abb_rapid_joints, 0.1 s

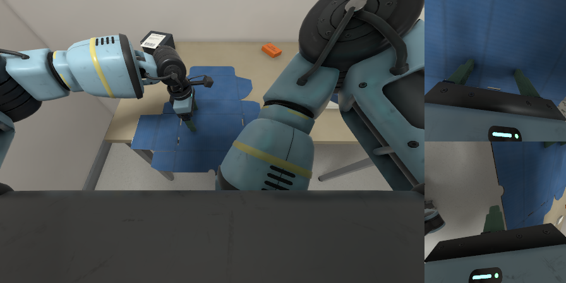R joints 133 -10 -123 141 -127 93 67, 296 -31 9, 59 0 -80, 80 1 59, 0. L joints 120 26 -101 93 -87 69 -24, 528 69 16, 0 -18 -98, -100 1 0, 89. Torso joints 342. Base. Head 0 62. Camera 199 0 443, 47 0 -88, 0 -100 0
T_ROB_R: MoveAbsJ [132.7,-10.1,-123.3,141.4,-126.8,93.3,67.4], vmax, fine, tool0;
T_ROB_R: g_MoveTo 0.0;
T_ROB_L: MoveAbsJ [120.2,26.3,-100.7,93.4,-87.5,69.3,-24.4], vmax, fine, tool0;
T_ROB_L: g_MoveTo 89.1;
Set_torso [341.9];
Set_base [0.0,0.0,0.0];
Set_head [0.0,62.0];

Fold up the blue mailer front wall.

T_ROB_R: MoveAbsJ [127.2,-12.4,-129.2,138.5,-134.3,98.4,69.7], vmax, fine, tool0;
T_ROB_L: MoveAbsJ [119.5,26.2,-101.2,93.2,-88.0,68.6,-24.5], vmax, fine, tool0;
T_ROB_L: g_MoveTo 89.6;
Set_base [-0.1,0.0,0.0];
Set_head [-0.1,61.9];
